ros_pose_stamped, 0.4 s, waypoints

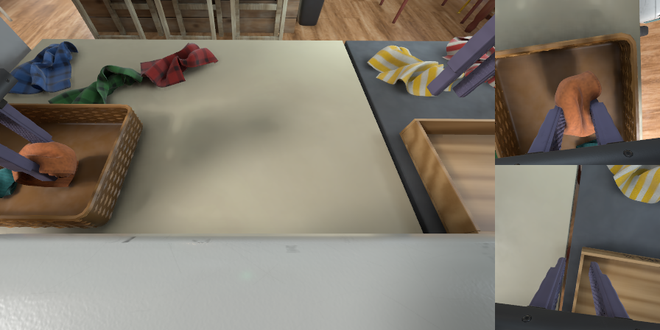R 427 -355 916, 0 7 -100, -1 -100 -7, 39. L 312 343 847, 0 0 -100, -100 0 0, 35. Base. Head 0 60. Camera 137 0 1145, 50 0 -87, 0 -100 0
right_pose: {position: {x: 0.4269, y: -0.3551, z: 0.9159}, orientation: {x: -0.999, y: 0.004, z: 0.000, w: 0.036}}
right_gripper: {position: 0.0388}
left_pose: {position: {x: 0.3122, y: 0.3430, z: 0.8468}, orientation: {x: -0.706, y: 0.708, z: 0.001, w: 0.002}}
left_gripper: {position: 0.0352}
base: {forward: 0.0000, left: 0.0000, turn_left: 0.000}
head: {pan: 0.000, tilt: 1.046}

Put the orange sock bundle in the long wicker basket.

left_pose: {position: {x: 0.3120, y: 0.3650, z: 0.8303}, orientation: {x: -0.706, y: 0.708, z: 0.001, w: 0.003}}
left_gripper: {position: 0.0350}
base: {forward: -0.0001, left: 0.0000, turn_left: 0.000}
